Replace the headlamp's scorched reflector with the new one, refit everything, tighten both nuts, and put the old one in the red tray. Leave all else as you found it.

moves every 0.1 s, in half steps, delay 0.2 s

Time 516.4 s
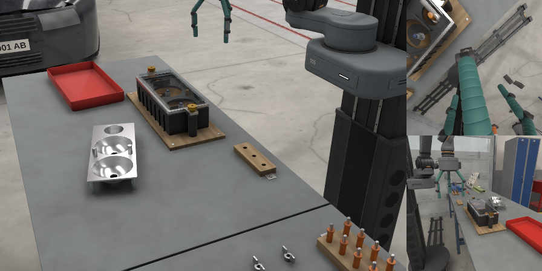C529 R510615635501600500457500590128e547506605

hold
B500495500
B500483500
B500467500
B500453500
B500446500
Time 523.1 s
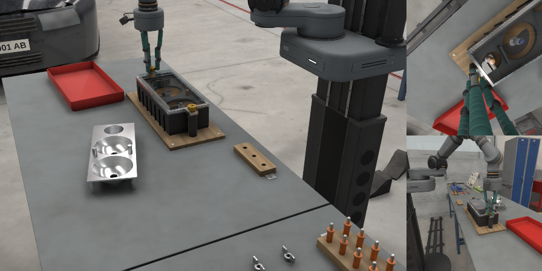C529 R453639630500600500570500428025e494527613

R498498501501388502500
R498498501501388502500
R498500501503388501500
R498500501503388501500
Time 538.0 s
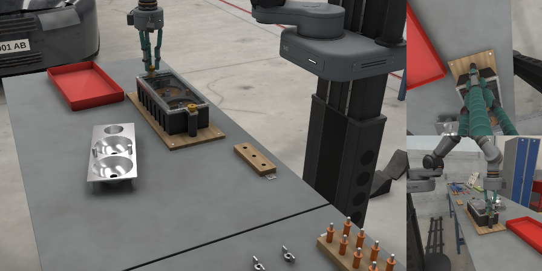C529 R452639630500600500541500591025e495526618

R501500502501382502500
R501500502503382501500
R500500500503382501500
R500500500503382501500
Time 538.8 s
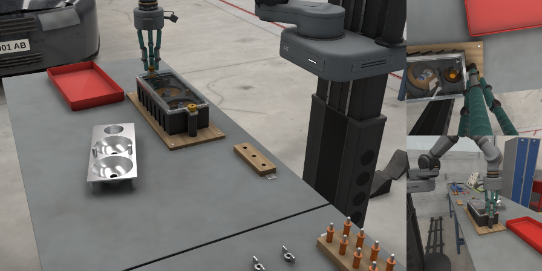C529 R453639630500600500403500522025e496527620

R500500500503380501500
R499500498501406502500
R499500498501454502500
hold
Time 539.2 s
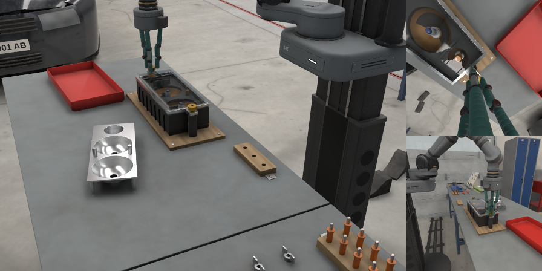C529 R453639630500600500415500448025e497527621

hold
R499500498501502502510
R499500498501502502505
hold
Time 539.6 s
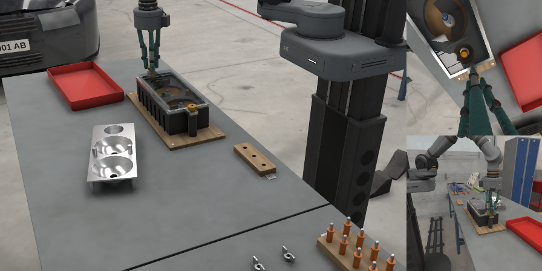C529 R453639631500600500427500431025e497527621

hold
R501498502500504500500
R501492502500516500500
R501486502500534500503
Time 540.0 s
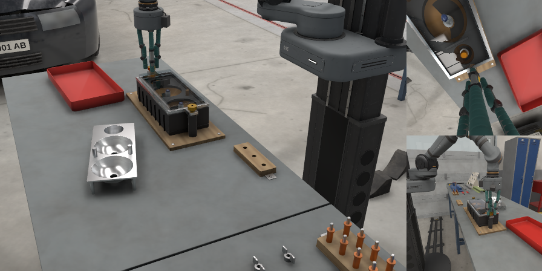C529 R453639630500600500427500432030e497527621

R501488502500566500500
R498496501498596501505
R498502501497610499500
R500502500499612498500
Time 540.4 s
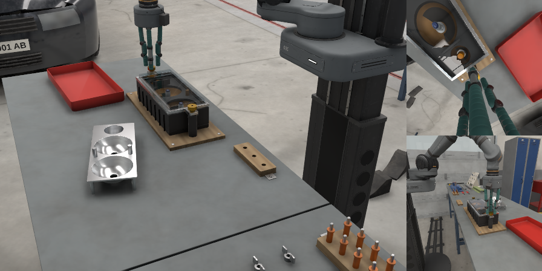C529 R453636631500600500407500463035e498526621

R500500500500612500500
R500498500500612500500
R500500500500612500500
R500500500500612500500
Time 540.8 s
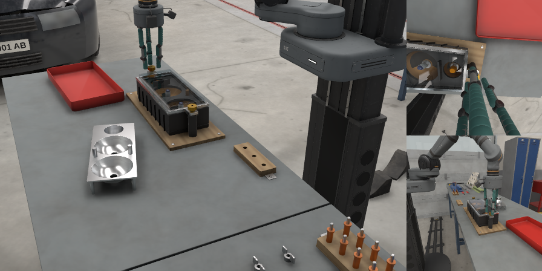C529 R453637631500600500411500545037e497525619

R500500500498612501500
R500500500498612501500
R500500500499612498500
R500500500499612498500
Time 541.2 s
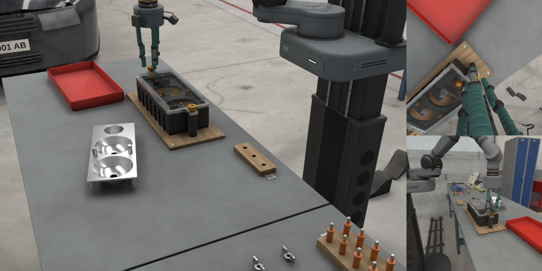C529 R453637631499600500474500597037e496525618

R500500500500612500500
R500500500500612500500
R500500500500612500500e499500498
R500500500500610500500
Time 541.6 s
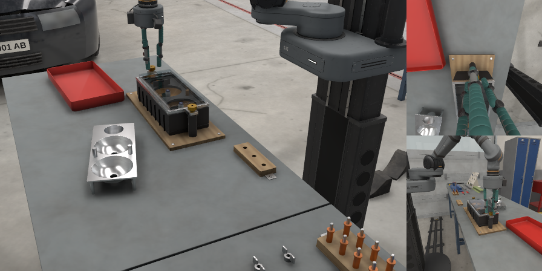C529 R453637631500600500555500583037e495525616

R501500502500610500500
R500500500500612500500
R499500498500612500500
R500500500500612500500
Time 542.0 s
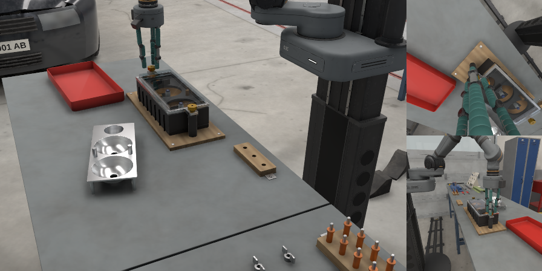C529 R453637631500600500599500515037e495525615

R500500500500612500500
R500500500500612500500
R500504500500612500500
R500508500500608500500
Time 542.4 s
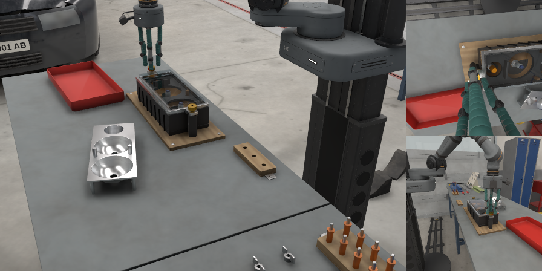C529 R453637631500600500583500445037e495525613

R500510500500580500500
R500508500500550500479
R500506500500524500500
hold
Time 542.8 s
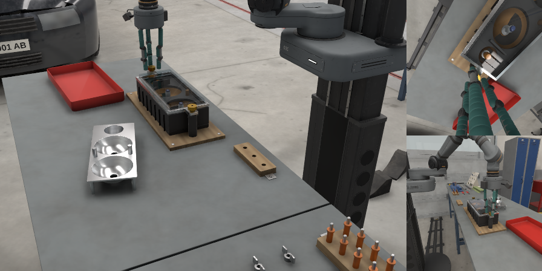C529 R453638631500600500524500403037e494527611

hold
hold
hold
hold
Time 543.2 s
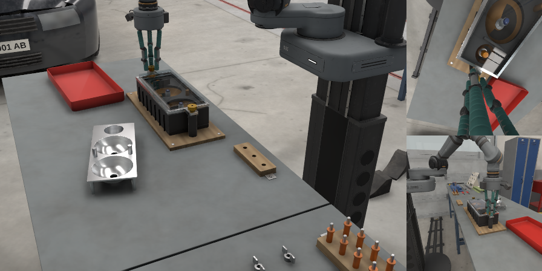C529 R453639630500600500513500401026e494528611

hold
R501500502500492500500
R501500502500452500500
R501500502502406499500
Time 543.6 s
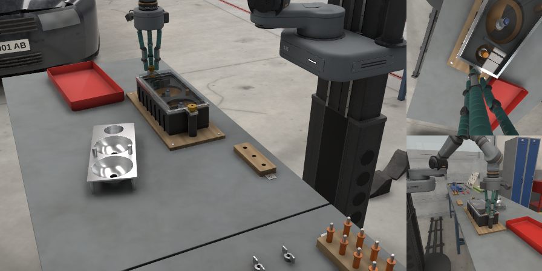C529 R453639630500600500514500401025e494528611

R501498502502384499500
R501498502500380500500
R503498501500380500500
R501498502503380501500
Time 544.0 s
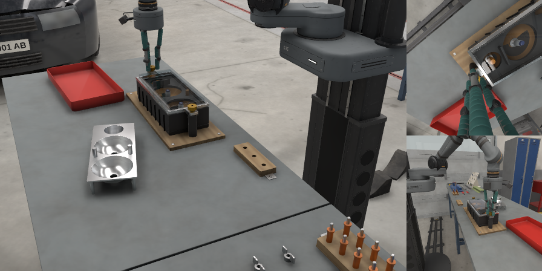C529 R452639630500600500573500432025e494527613

R501498502501382502500
R501500504500382500500
R501498504502380499500
R501498504503380501500
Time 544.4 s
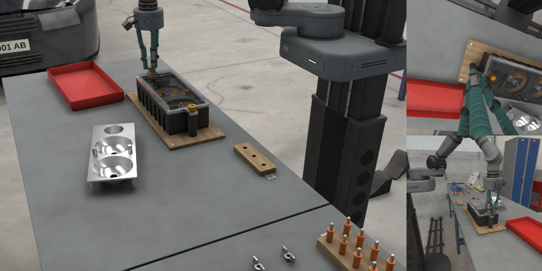C529 R453639630500600500600500502025e494526614

R501498502502380499500
R501498502502380499500
R501498502501380502500
R501498502501382502500
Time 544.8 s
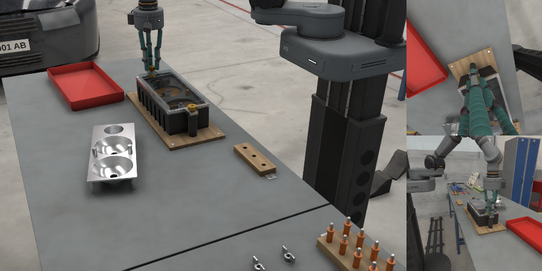C529 R453639630500600500552500585025e495526616

R501498502502382499500
R501498502502382499500
R501498502503380501500
R501498502503380501500
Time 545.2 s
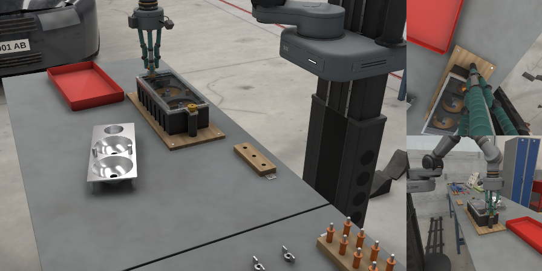C529 R453639630500600499467501594025e495526618

R501498502503382501500
R500498500501382502500
R500498500500382500500
R500498500503382501500e508506510
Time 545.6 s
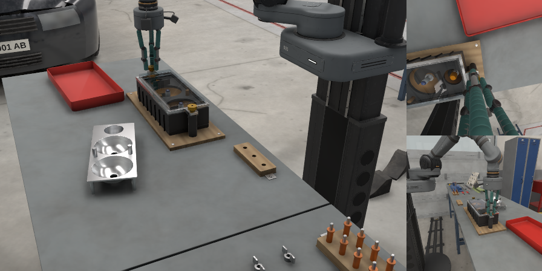C529 R453639630500600500406500533025e496526620

R500498500501382502500
R502498499500390500500
R502498499500430500500
hold
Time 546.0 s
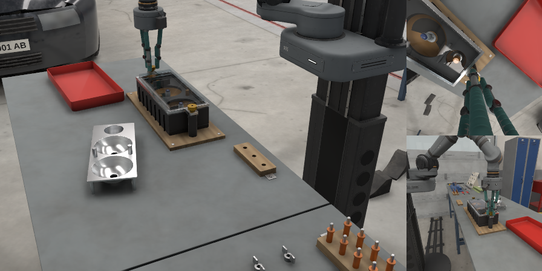C529 R452639631500600500410500457025e497527621

hold
R502500499500500500500
hold
hold
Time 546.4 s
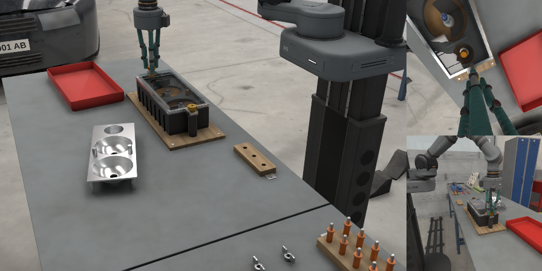C529 R452639631500600500427500431025e497528622

R502500499500502500510
R502500499500502500505
hold
hold
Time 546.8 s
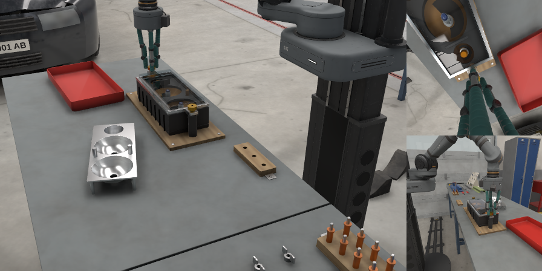C529 R453639631500600500427500432031e497528622

R498496501500508500500
R498488501500522500500
R498486501500550500504
R500492500500584500500
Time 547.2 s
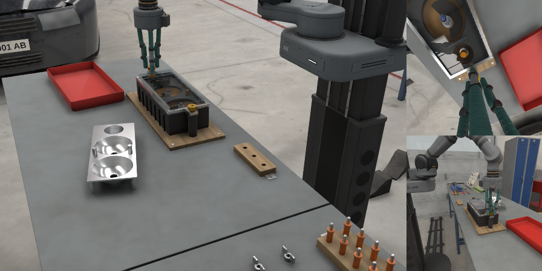C529 R453638631500600500422500438030e498527622

R500500500500604500506
R500502500500612500500
R500500500500612500500
R500498500500612500500
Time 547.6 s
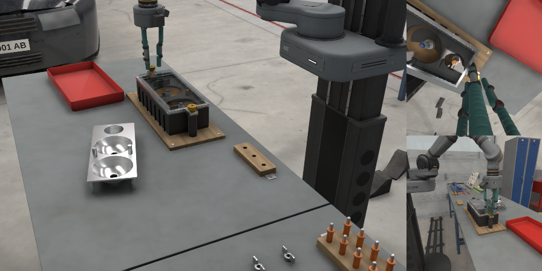C529 R453637631500600500400500505037e497526620

R500500500498612501500
R500500500498612501500
R500500500499612498500
R500500500499612498500
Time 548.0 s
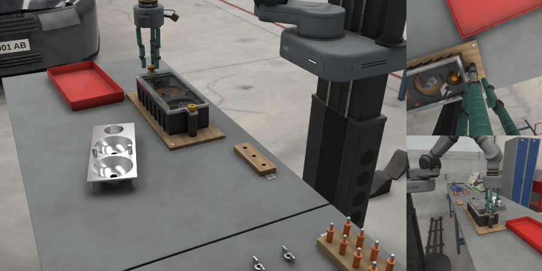C529 R453637631499600500429500570037e497525619

R500500500500612500500
R500500500500612500500
R500500500500612500500
R500500500500612500500
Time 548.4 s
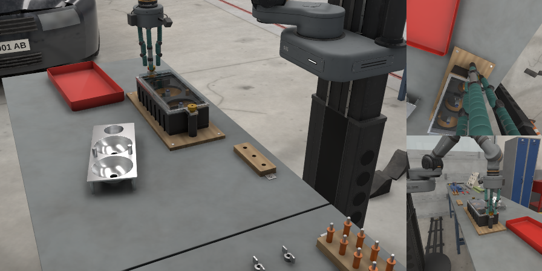C529 R453637631500600500505500600037e496525618

R500500500500612500500
R500500500500612500500
R500500500500612500500
R498500501500612500500
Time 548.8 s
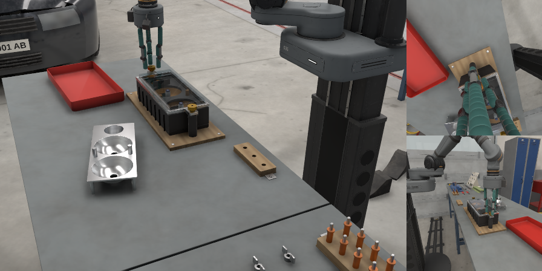C529 R453637631500600500584500554037e495525615

R498500501500612500500
R500500500500612500500
R502500499500612500500e501498497
R500500500500612500500
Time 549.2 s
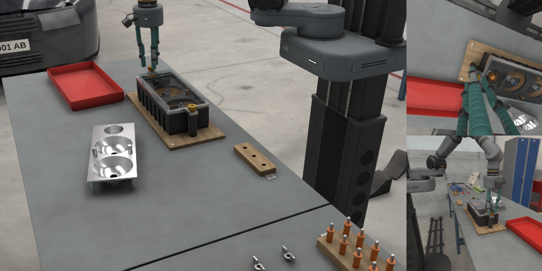C529 R452637631500600500596500473037e495526613

R501502502500612500500
R500506500500612500500
R499508498500594500500
R499508498500564500500
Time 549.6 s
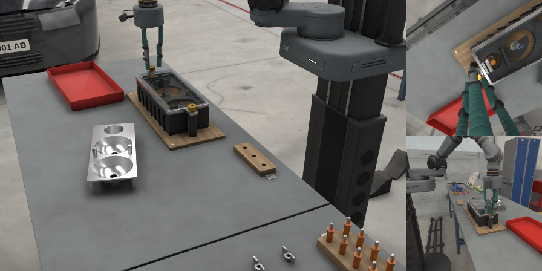C529 R453637631500600500544500410037e495526612

R500506500500536500479
hold
R500502500500502500500
R500500500
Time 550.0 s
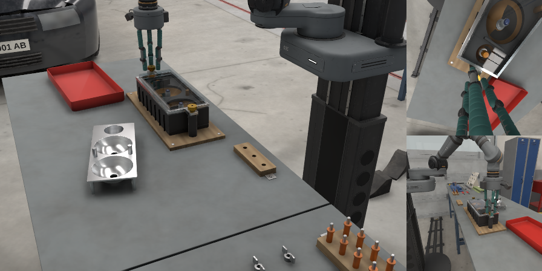C529 R453639631500600500513500401031e494527611

hold
hold
hold
hold
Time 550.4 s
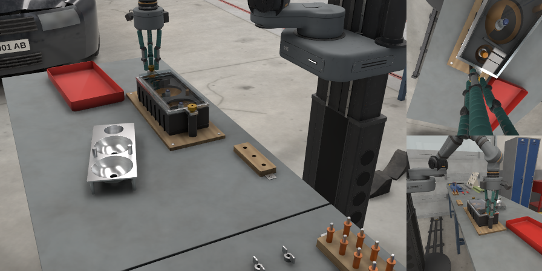C529 R453639630500600499513499401026e494527611

R499500503500474500500
R499500503503426501500
R499500503503392501500
R499500503500382500500
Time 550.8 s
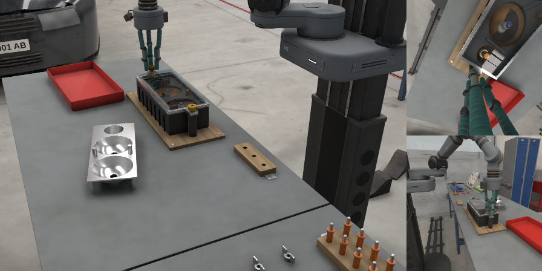C529 R453639630500600500537500407025e494527612

R499500503500382500500
R499500503503382501500
R499500503503380501500
R499500503501380502500
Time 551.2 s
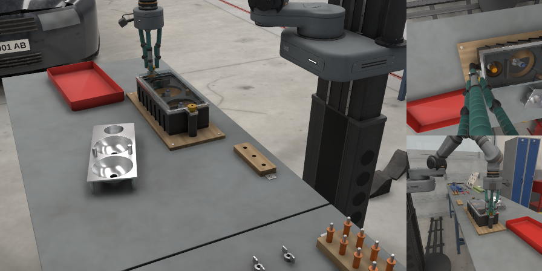C529 R453639630500600500595500469025e494526614

R499500503500382500500
R499500503503382501500
R499500503501380502500
R498500501500380500500
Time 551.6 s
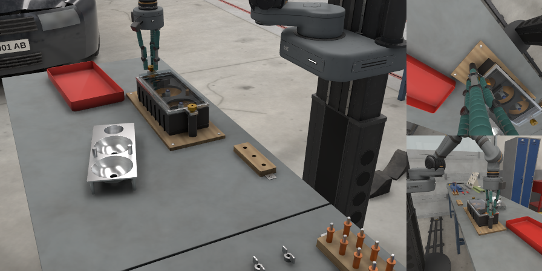C529 R453638630500600500584500555025e494526615

R498500501503382501500
R498500501501382502500
R498500501500382500500
R500500500503382501500
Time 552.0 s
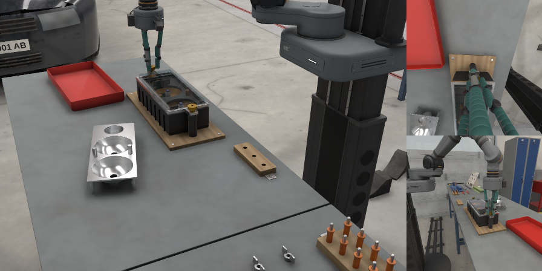C529 R453638630500600500510500600025e495526617

R500500500501382502500
R500500500502382499500
R500500500502382499500
R500500500500380500500
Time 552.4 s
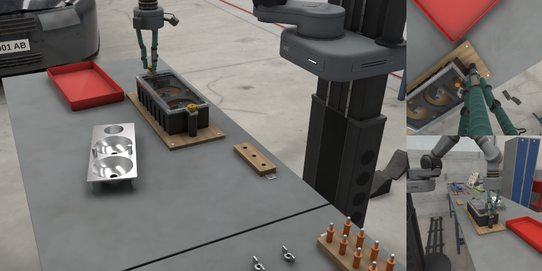C529 R452638630500600500429500571025e496526619

R500500500500380500500
R500498500500382500500
R500496500500384500500
R500494500501382502500
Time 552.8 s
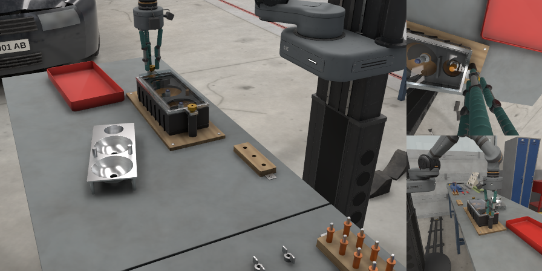C529 R452638631500600500401500489025e496527620

R500494500501408502500
R500498500500456500500
R500500500500488500500
hold
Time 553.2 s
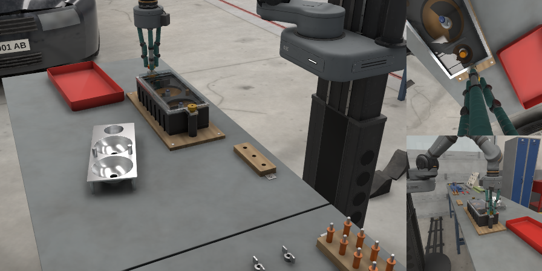C529 R452637631500600500427500432025e497527621

hold
R499476503500520500500
R496456506500540500500
R481458524500568500500
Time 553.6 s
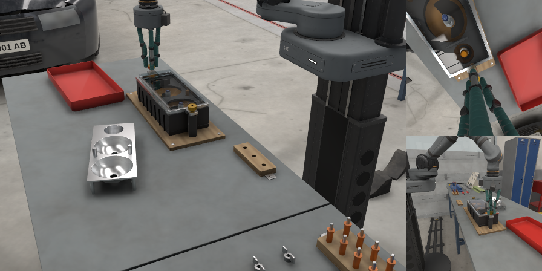C529 R452636631500600499424499436025e498526621

R463474544499590498500
R449496557499602498500
R446516561500604500500
R459540550501606502500
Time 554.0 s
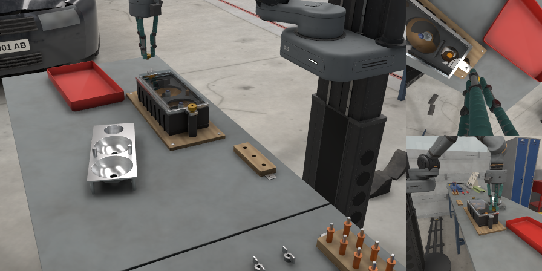C529 R445630639501600499400501492025e495529624

R472560534501606502500
R483584517501606502500
R491600505501604502500
R496598500503596501500
